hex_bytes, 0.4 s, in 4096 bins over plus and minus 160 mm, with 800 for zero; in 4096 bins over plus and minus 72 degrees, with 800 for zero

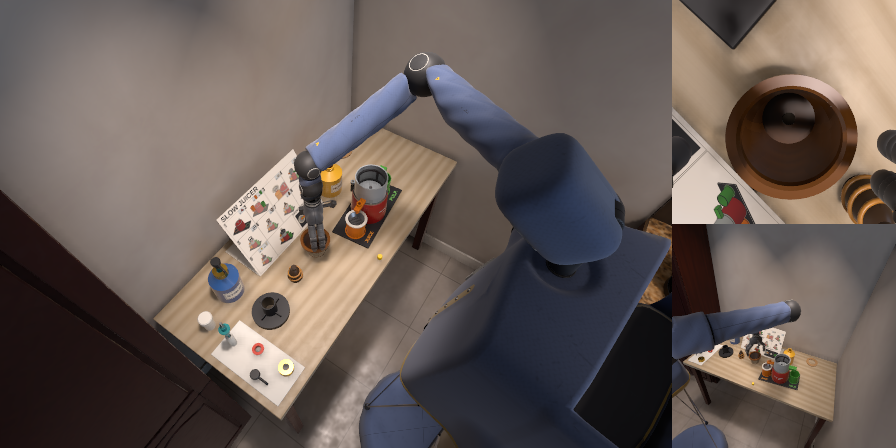R -87 1286 835, 0 100 -1, 19 -1 -98, 129, tips 0 -77 176, 15 75 178, -15 75 178. Base. Camera 1418, 0 83 56, 100 0 0

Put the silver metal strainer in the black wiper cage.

7E983689380080080027E800800800800800800800800800800801801
